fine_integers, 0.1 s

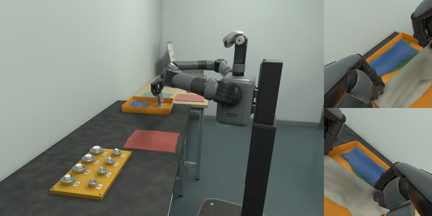R 661 -357 130, -2 9 -100, 93 37 1, 0, tips 16 44 121, 24 56 124, 6 57 123, -13 53 121. L 617 -198 136, 3 -9 -100, -99 -15 -2, 0, tips 17 -40 122, 24 -48 124, 6 -48 125, -13 -48 121. Base. Camera -72 1352 523, 37 -89 -28, -92 -39 2
66105,-35722,13020,-17218,-25490,-933,0,1639,4377,12127,2431,5602,12418,560,5668,12313,-1309,5283,12088,61655,-19776,13591,23448,-20116,1277,0,1716,-3978,12193,2354,-4786,12408,560,-4848,12529,-1262,-4774,12113,0,0,0

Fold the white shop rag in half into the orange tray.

67194,-35404,12192,-17241,-25498,-942,0,1985,6242,11238,2332,4310,11899,560,5192,12111,-1317,5276,12089,62916,-19234,12768,23452,-20123,1294,0,1961,-5998,11298,2269,-3365,11761,560,-3952,12040,-1300,-4789,12111,-3,0,2
